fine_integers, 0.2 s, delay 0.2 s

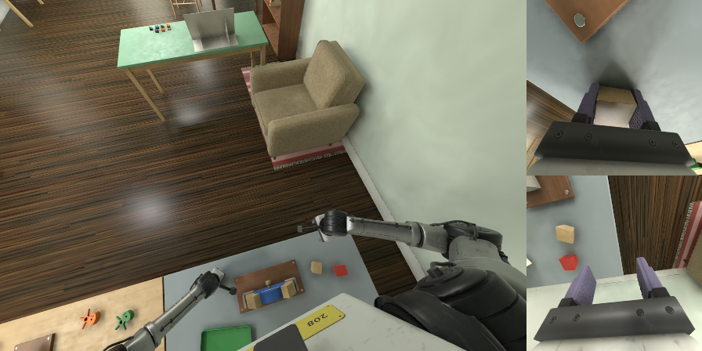R 206 -284 229, 0 0 -100, 99 -13 0, 64. L 200 226 16, 0 0 -100, -58 81 0, 46. Base. Camera 215 -23 1008, 38 -16 -91, -39 -92 0
20647,-28434,22889,23608,20700,30,6442,19981,22551,1614,9638,-29887,13,4571,0,0,0

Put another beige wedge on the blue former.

20644,-28433,22887,23610,20701,31,6442,19976,22560,2224,9650,-29886,10,3334,3,-3,-2
